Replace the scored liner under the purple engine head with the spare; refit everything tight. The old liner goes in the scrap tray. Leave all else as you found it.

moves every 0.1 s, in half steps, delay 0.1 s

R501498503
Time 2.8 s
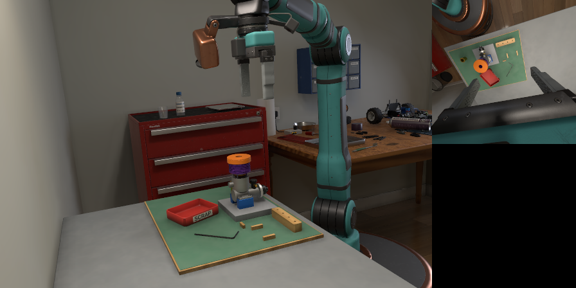C512 R521519445500600500530500405110

E510506
E535520
E568538
E594553
E603558
E589551
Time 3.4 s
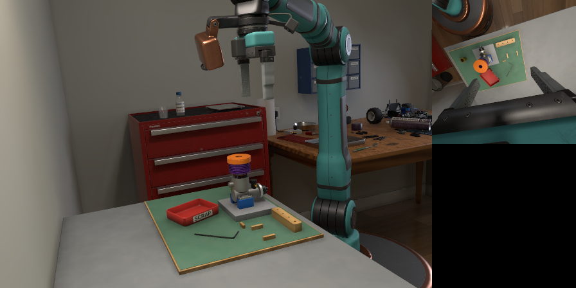C512 R521520445500600500530500405110

E558533
hold
hold
hold
hold
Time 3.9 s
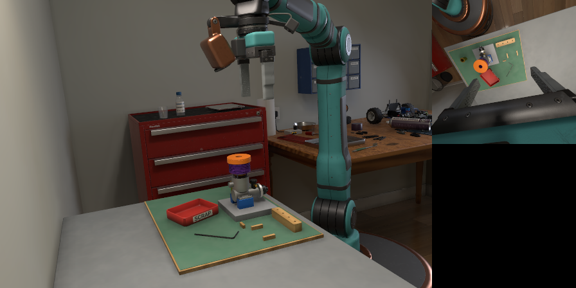C512 R521520445500600500530500405110

hold
hold
R497512516500500500470
R491530529
R482556549
R473576565
